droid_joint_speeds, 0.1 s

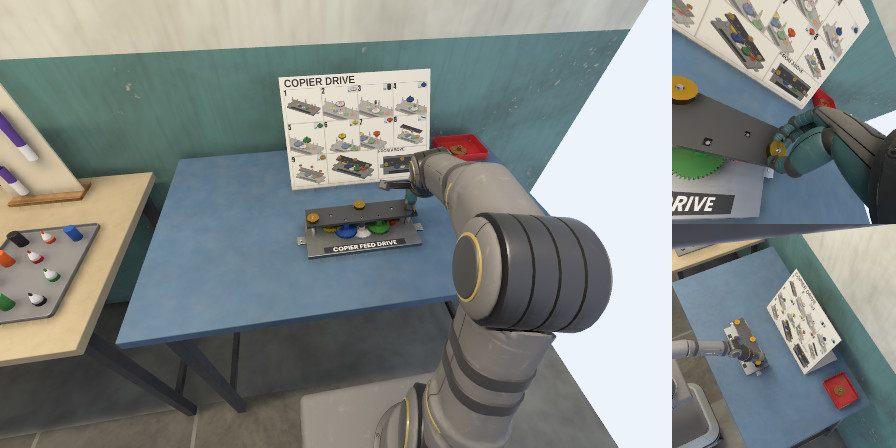R joints 20 9 7 109 -16 27 24, 516 -118 74, 0 2 -100, 90 -43 -1, 19, tips 12 23 104, 21 53 105, 5 55 106. Torso joints 440. Base. Head -9 47. Camera 19 146 573, 68 -11 -73, -16 -99 0

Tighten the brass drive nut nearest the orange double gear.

[-0.40, 0.14, -0.19, -0.20, -0.60, 0.60, 1.46, 0.96, 0.000, 0.000, 0.000, 0.000, 0.000, 0.000, 0.000, 0.000, 0.000, 0.000, 0.000, 0.000, 0.00, 0.00, 0.00]
